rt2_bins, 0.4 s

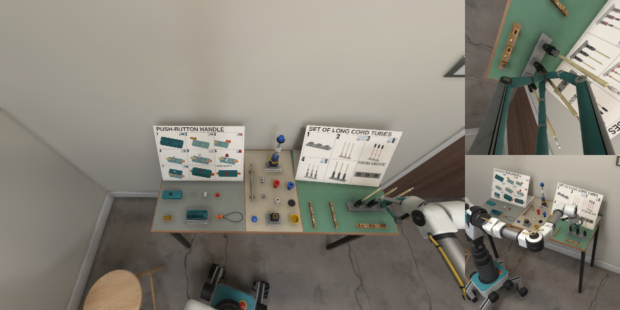R 643 -498 129, 42 14 -90, 86 26 45, 6, tips 0 -3 198, 12 6 199, -10 5 199. Base. Camera 144 11 1012, 51 17 -84, 32 -95 -1

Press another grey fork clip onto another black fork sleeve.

0 131 129 128 128 128 128 255 128 127 128 127 128 128 128 128 128 128 128 128
